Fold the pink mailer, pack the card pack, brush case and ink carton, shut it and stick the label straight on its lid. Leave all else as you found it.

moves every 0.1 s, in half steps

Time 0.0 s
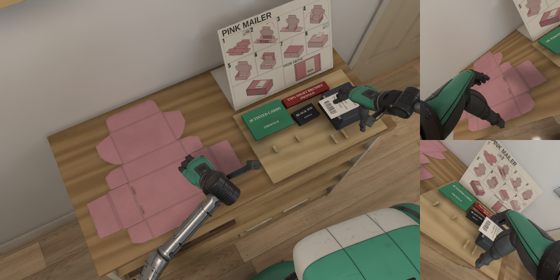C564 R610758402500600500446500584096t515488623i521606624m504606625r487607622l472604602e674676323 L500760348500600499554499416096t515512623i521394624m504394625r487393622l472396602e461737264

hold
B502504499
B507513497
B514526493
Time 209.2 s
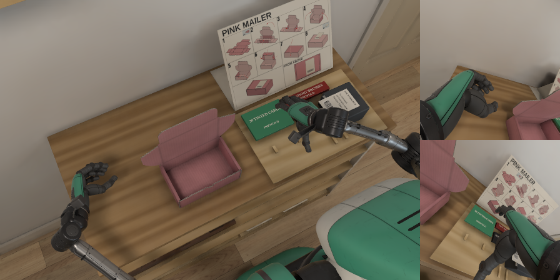C564 R565760389500600499455501590096t515464606i521630607m504630609r487630605l469624585e650755368 L433759352564550559568500426028t515475624i521432625m504431625r488431622l473429609e483765261

hold
hold
hold
R482506534t500503504i500495504m500496504r500497503l502496505
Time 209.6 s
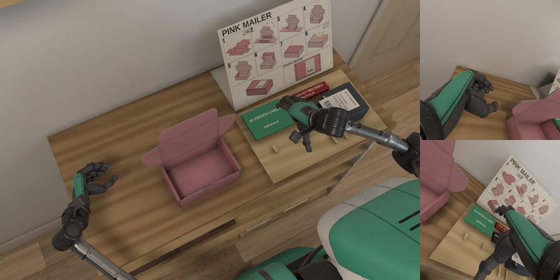C564 R565760390500600499455501590096t515464606i521630607m504630609r487630605l469624585e650755368 L433758352564550559568500426028t515475624i521432625m504431625r488431622l473429609e483765261

R466514568t500509508i500490508m500490508r500491508l502495505
R457518590t500511509i500489509m500488509r500489509l502495505
R455520589t500509507i500495504m500494504r500495504l501495505
R459526582t500503503m500499500r500496503
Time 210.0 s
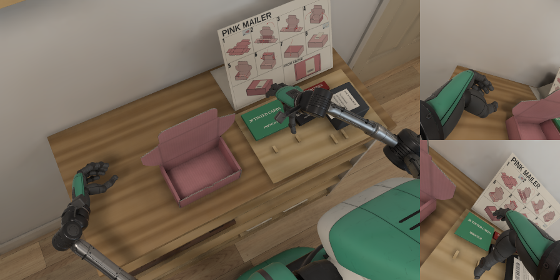C564 R556764407501600499455501590096t515475616i521619616m504619617r487621613l472615594e643754370 L433758352564550559568500426028t515475624i521432625m504431625r488431622l473429609e483765261

R466534570t500498498i500498501m500499500
R475552552t500494496m500498502
R484568535504500502500t500501500m500498502
R492586516t500504502i500498501m500499500
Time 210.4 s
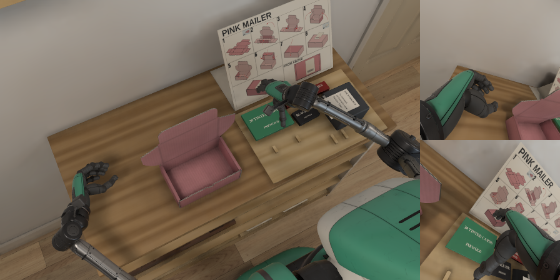C564 R552775417500600499455501589096t515473614i521617617m504618618r487619614l472615594e639755369 L433758352564550559568500426028t515475624i521432625m504431625r488431622l473429609e483765261

R499590506t500510505i500496502m500499500
R500562500t500501501i500500501
R501524498t500502501i500499501m500499501
Rt500497499i500502499m500501500e503494504
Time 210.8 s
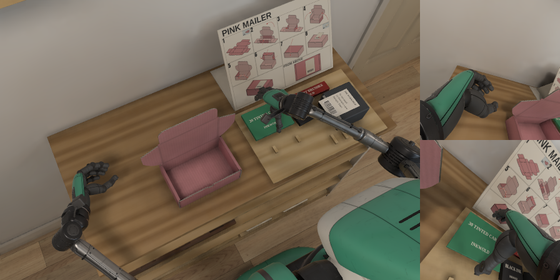C564 R552786417500600500455500589096t515478617i521616618m504617618r487619614l472615594e641759366 L433758352564550559568500426028t515475624i521432625m504431625r488431622l473429609e483765261

Rm500501500
hold
hold
R500516500
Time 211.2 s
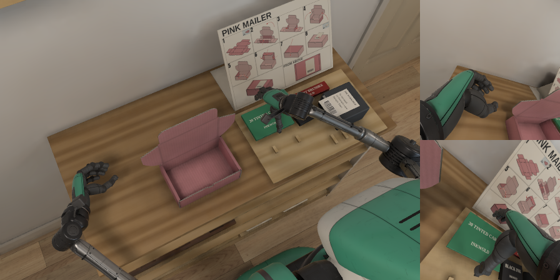C564 R552786417500600500455500589096t515476617i521617617m504618618r487619614l472615594e641758367 L433758352564550559568500426028t515475624i521432625m504431625r488431622l473429609e483765261

R500534500
R502544501
R502538501
R501524498
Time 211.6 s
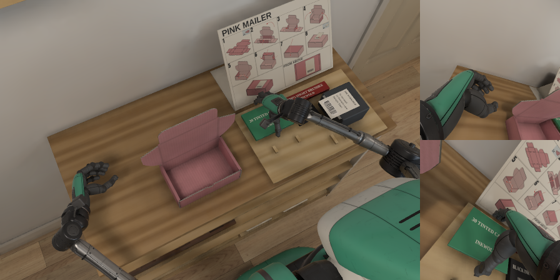C564 R552794417500600500455500589096t515476617i521617617m504618618r487619614l472615594e642760365 L433758352564550559568500426028t515475624i521432625m504431625r488431622l473429609e483765261

hold
R500500500
Rt500501501i500497502m500497502r500497502l500497502
Rt500509505i500492505m500492505r500491505l500492506
Rt500512507i500488507m500488507r500488507l500489508
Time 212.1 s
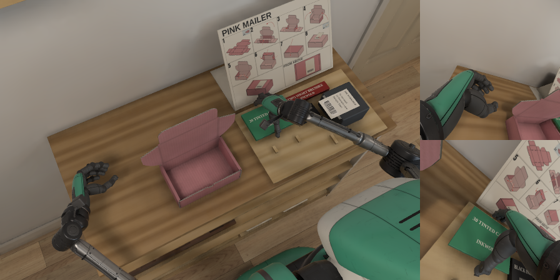C564 R552794417500600500455500589096t515478618i521614619m504615620r487615617l472612597e642761365 L433758352564550559568500426028t515475624i521432625m504431625r488431622l473429609e483765261

Ri500488506m500488505r500488505l500489507
Rt501505502i500494503m500495502r500491502l500496503
Rt501501500i500499500m500496500r500496500l500498501
Rt500510503i500496501m500500501r500499500l500498501
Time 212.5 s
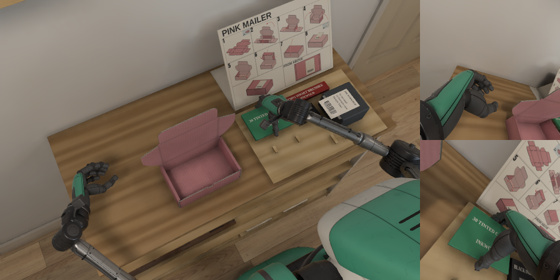C564 R552794417500600500455500589096t516484621i521608624m504605625r487604621l472603603e642761365 L433758352564550559568500426028t515475624i521432625m504431625r488431622l473429609e483765261

Rt499517505i500493503m500498501r500498501
Rt499524506i500490503m500497501r500497501
Rt499522505r500497501
Rm500496500
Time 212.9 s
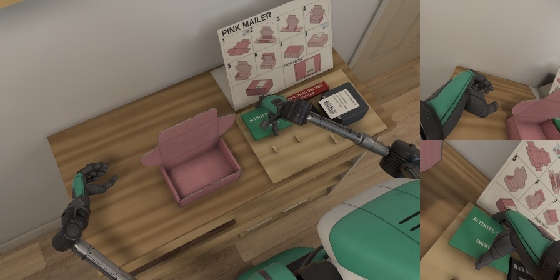C564 R552794417500600500455500589096t515486622i521607624m504605626r487605621l472601604e642761365 L433758352564550559568500426028t515475624i521432625m504431625r488431622l473429609e483765261

hold
hold
R500480500
R500456500
R499424502
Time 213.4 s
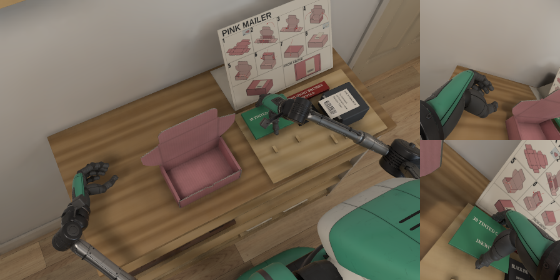C564 R552790417500600500455500589096t515487623i521607624m504605625r487605621l472601604e642760366 L433759352564550559568500426028t515475624i521432625m504431625r488431622l473429609e483765261

R500406500
R500398496
R500406487504498502500
R499434468516498508500e515490506
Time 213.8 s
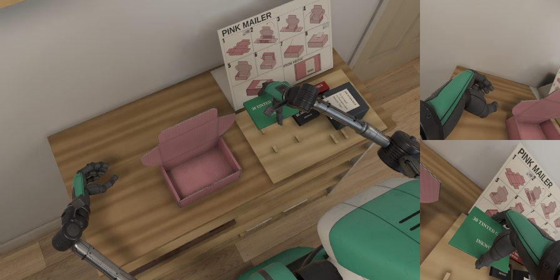C564 R552772416499600501455499589096t515487623i521607624m504605625r487605621l472601604e640755369 L433758352564550559568500426028t515475624i521432625m504431625r488431622l473429609e483765261

R501466451528500515500e539508491
R501488437534500518500
R500492435534498520500
R499494434533498519500
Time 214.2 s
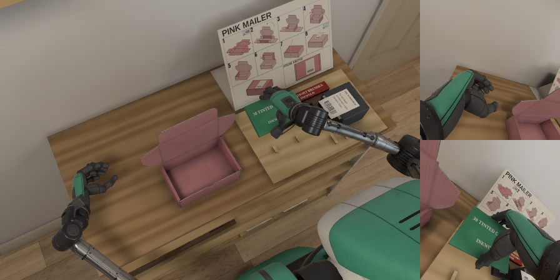C564 R551766406488597523456474586096t515487623i521607624m504605625r487605621l472601604e648758366 L433758352564550559568500426028t515475624i521432625m504431625r488431622l473429609e483765261

R497496433533498519500
R487496434531498518500t499518504m500495501
R472498438528498515500
R442500443519500510500
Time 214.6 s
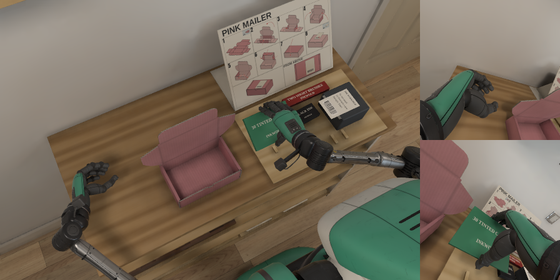C564 R548765393476587543460451577096t515487623i521607624m504605625r487605621l472601604e651763360 L433758352564550559568500426028t515475624i521432625m504431625r488431622l473429609e483765261

R417502447511500506500e414528491
R402502451507500504500e396520491
R397504451507500504500e396514488
R398504449506500505500e395510481
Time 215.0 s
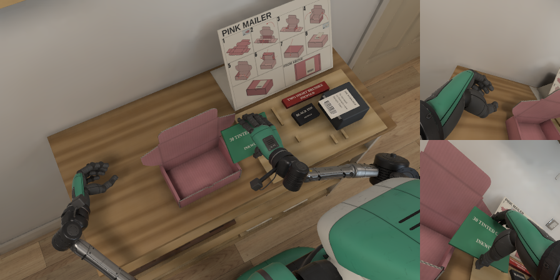C564 R530766383473583549462444573096t514487623i521607624m504605625r487605621l472601604e632768358 L433758352564550559568500426028t515475624i521432625m504431625r488431622l473429609e483765261

R398504449504498505500e398506476
R397502451504498502500e400498470
R396504452504498502500e401492469
R396504452e402482467
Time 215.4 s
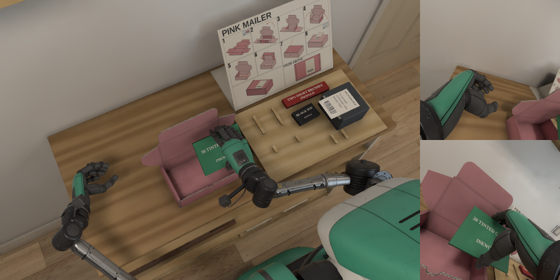C564 R508767373471581551462441571096t514487623i521607624m504605625r487605621l472601604e611768353 L433758352564550559568500426028t515475624i521432625m504431625r488431622l473429609e483765261

R403508456e409466479
R438502472e441466492
R476500490e477482501
hold
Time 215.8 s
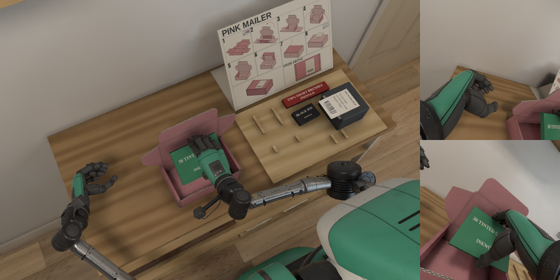C564 R495768367471580552462440571096t514487623i521607624m504605625r487605621l472601604e599763350 L433758352564550559568500426028t515475624i521432625m504431625r488431622l473429609e483765261

hold
hold
hold
R503526504495496502500e512496515
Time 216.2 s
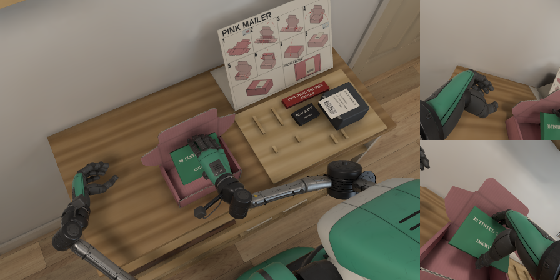C564 R495768367470580552462441571096t514487623i521607624m504605625r487605621l472601604e599763350 L433758352564550559568500426028t515475624i521432625m504431625r488431622l473429609e483765261

R505550507492494503500e523498521
R504560509489496499500e520504513
R502550505487498495500
R499542502484498492500
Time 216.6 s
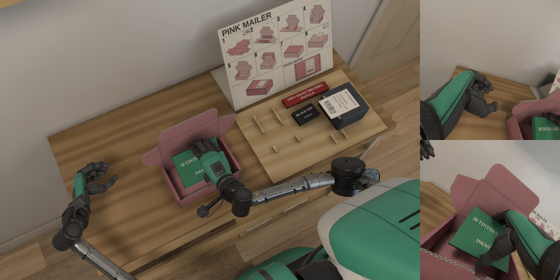C564 R495779369469584545460446574096t514487623i521607624m504605625r487605621l472601604e602763352 L433758352564550559568500426028t515475624i521432625m504431625r488431622l473429609e483765261

R499534502485500490500
R499522502490500493500
hold
Rt498517504m500494501r501496501
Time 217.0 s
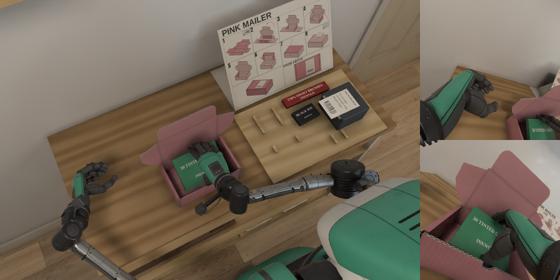C564 R495784369473588538457453578096t514487623i521607624m504605625r487605621l472601604e602764351 L433758352564550559568500426028t515475624i521432625m504431625r488431622l473429609e483765261

hold
hold
R500500500
R500506500496500498500e500494504
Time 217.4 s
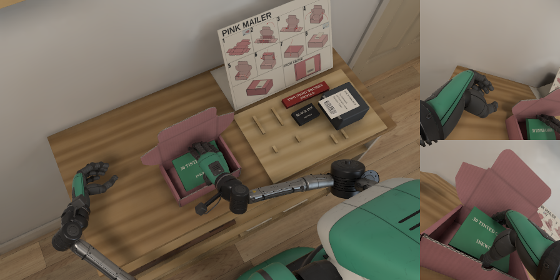C564 R495784369473588538457453578096t513486622i521606624m504605626r488605621l472601604e602764351 L433758352564550559568500426028t515475624i521432625m504431625r488431622l473429609e483765261

R500510500495500497500e499492506
R500510500495500497500t500518505i500492503m500495501r500496501e498492508
R500510500495500497500e499494506
R500510500495500497500e497494505
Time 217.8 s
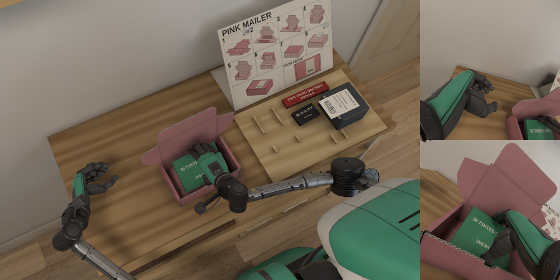C564 R495786369475590535457457579096t514486622i521607624m504605626r488605621l472601604e601763353 L433759352564550559568500426028t515475624i521432625m504431625r488431622l473429609e483765261

R500510500495500497500e498494504
R500512500495500497500e498496504
R499510502495500497500
R499510502495500497500
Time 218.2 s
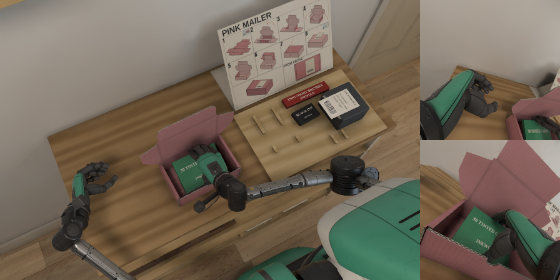C564 R495789369477592532456461581096t514486622i521607624m504605626r488605621l472601604e601762353 L433758352564550559568500426028t515475624i521432625m504431625r488431622l473429609e483765261

R500510500495500497500
R500510500495500497500
R500510500495500497500e498494504
R500510500e499492506
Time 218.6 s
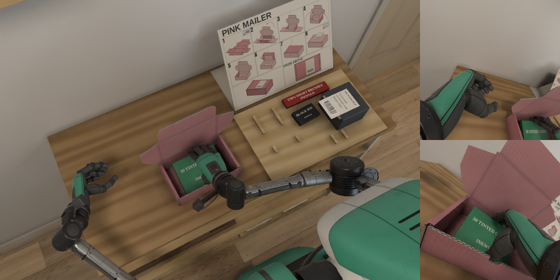C564 R495791369479594528455465582096t514486622i521607624m504605626r488605621l472601604e601762353 L433758352564550559568500426028t515475624i521432625m504431625r488431622l473429609e483765261

R502506501498500499500t500517505e499494506
R502502501498500499500
hold
hold
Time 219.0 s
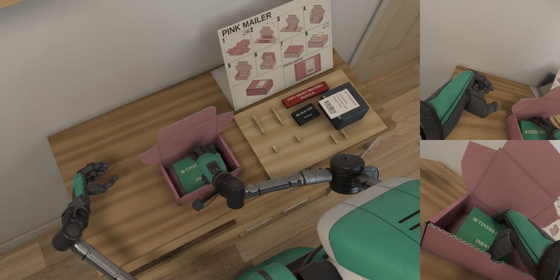C564 R495792369479594527455466583096t515486622i521607624m504605626r488605621l472601604e601761354 L433758352564550559568500426028t515475624i521432625m504431625r488431622l473429609e483765261

R499496502505500503500t500514504i500493502m500496500r500497501
R498494504511500506500t500505502i500497501m500498500r500499500
R499492502514500507500t500499500i500501500m500501500r500501500
R501490498512500507500t500501500
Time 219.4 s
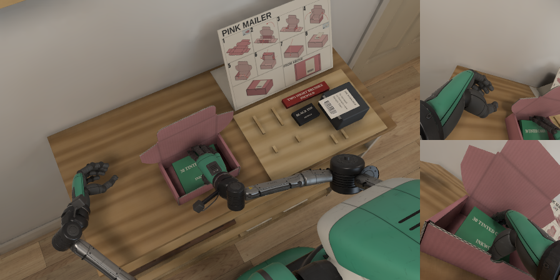C564 R495791370477592533456460580096t515484622i521606624m504605626r488605621l472601604e601761354 L433758352564550559568500426028t515475624i521432625m504431625r488431622l473429609e483765261

R504482493l500499501
R506470489t500504501i501500500m500498499r500497500l500504498
R507456488498500499500t500507502i500497501m500499500r500495500l500500501
R507446490493500496500t500517505i500490503m500494500r500495500l500498501
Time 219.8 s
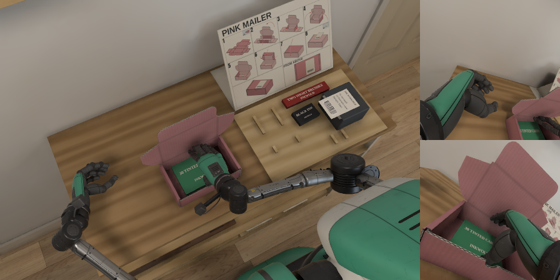C564 R496786368475590535457457579096t515489623i521604625m504604625r488603621l472602603e601761354 L433758352564550559568500426028t515475624i521432625m504431625r488431622l473429609e483765261

R506432492486500493500t500522505i499487503m500492501e486470518
R511426497482500491500t500514503i500492501m500494500r500495500l500496502e484452530
R541440512485500490500t500493498i500506498m500500499r500497500l500504498e515464540
R579468530487500491500t500493497i500504498m500496499r500493500l500501500e556490543
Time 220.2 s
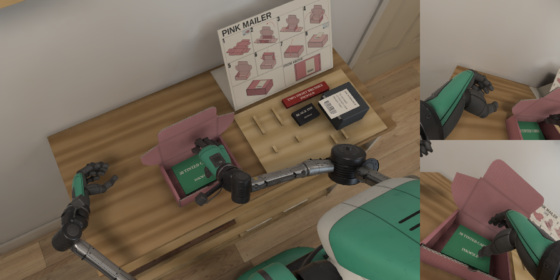C564 R499773367480595526455468583076t515505627i521594627m504598626r488597621l472599605e600754360 L433758352564550559568500426028t515475624i521432625m504431625r488431622l473429609e483765261

R602484542489500492500t500499497i500497498m500491499r500489500l500496502e582506541
R606486544490502493500t500506498i500490499m500488500r500487500l500492504e590506536
R604486543490502493500t500510500i500490500m500488501r500489500l500492504e591502529
R605488541490502493500t500505500m500495500r500495500l500490503e593500526
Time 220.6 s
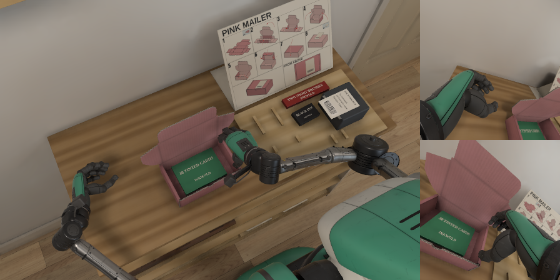C564 R520770375485597519454476586066t515506624i521588625m504586625r488584621l472594608e618755367 L433758352564550559568500426028t515475624i521432625m504431625r488431622l473429609e483765261

R604488543490500493500t500505500i500494500m500495500r500498500l500490502e595496521
R603488545490500493500t500503500i500496500r500499500e595492516
R597488556490502493500t500501500i501500500m500499500l500497500
R589492563491502491500t500507500i500497500m500498500
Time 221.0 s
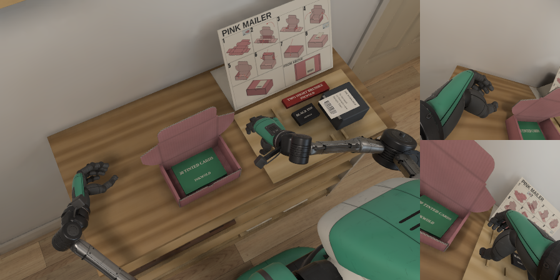C564 R541767384489599512453484587056t515511624i521583626m504581625r488582621l472584610e637754370 L433758352564550559568500426028t515475624i521432625m504431625r488431622l473429609e483765261

R578496575490500493500t500502500i500498500m500499500
R572496583492500494500t500504500i500497500m500498500
R570498591492502494500t500498500i500499500m500501500
R570498591492502494500m500501500e555470502
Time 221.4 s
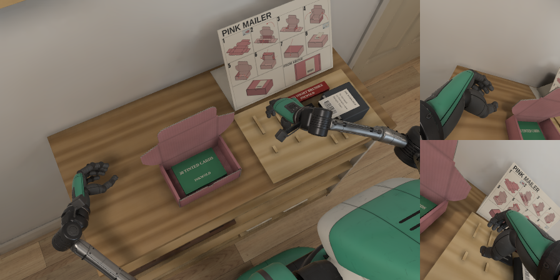C564 R556766400494600506453492588051t515514624i521580626m504580625r488581621l473583609e651750370 L433758352564550559568500426028t515475624i521432625m504431625r488431622l473429609e483765261

R568498590492500494500e549468501
R568498590492500494500
R568498590492502494500
R567500592492502494500
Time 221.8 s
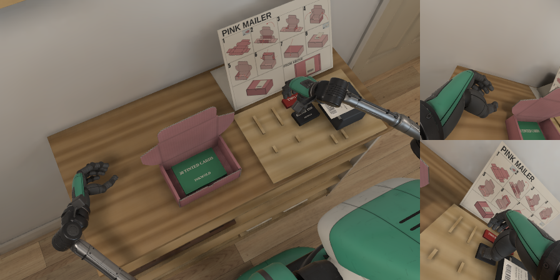C564 R570766418499600500453499589053t515513624i521580626m504581625r488581621l473583609e660744370 L433758352564550559568500426028t515475624i521432625m504431625r488431622l473429609e483765261

R567498592492502494500
R566500589492500494500
R565502586492500494500
R560510579491500495500
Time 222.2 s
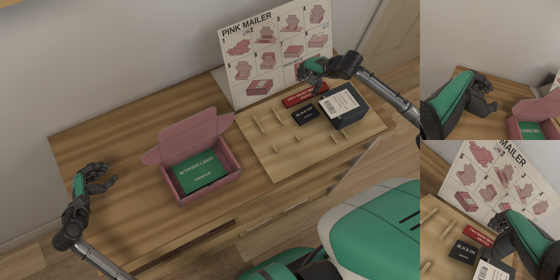C564 R584767436503600493454507588053t515513624i521580626m504581625r488581621l473583609e661741371 L433758352564550559568500426028t515475624i521432625m504431625r488431622l473429609e483765261

R546530563495502497500
R532558542
R516586522501500498500
R507596508501500498500
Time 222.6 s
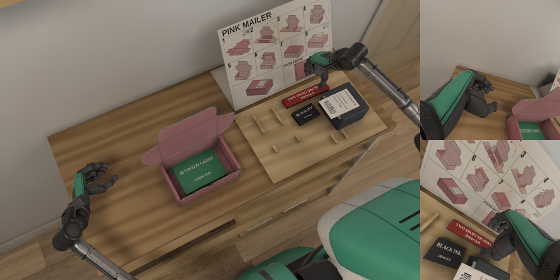C564 R592777446504599490455511588053t515513624i521580626m504581625r488581621l473583609e661742371 L433758352564550559568500426028t515475624i521432625m504431625r488431622l473429609e483765261

R500568500e504516493
hold
hold
hold
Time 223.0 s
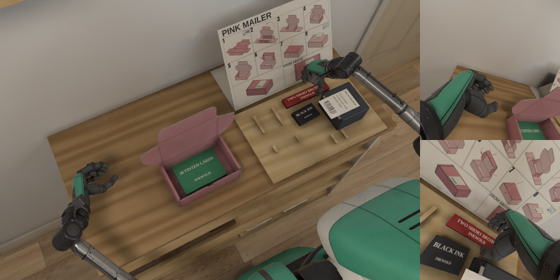C564 R592786446505599491455511588053t515513624i521580626m504581625r488581621l473583609e661744370 L433758352564550559568500426028t515475624i521432625m504431625r488431622l473429609e483765261

hold
R503516499
R502532501
R502542501
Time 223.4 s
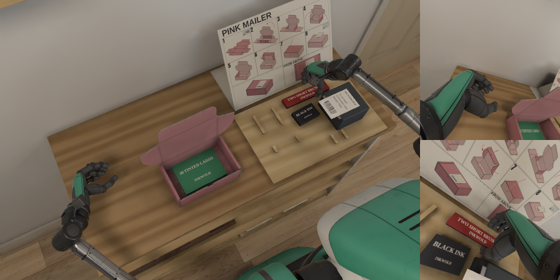C564 R592789446505599491455511589053t515513624i521580625m504581625r488581621l473583609e661745369 L433758352564550559568500426028t515475624i521432625m504431625r488431622l473429609e483765261

R500538500
R500526500
hold
R500498500
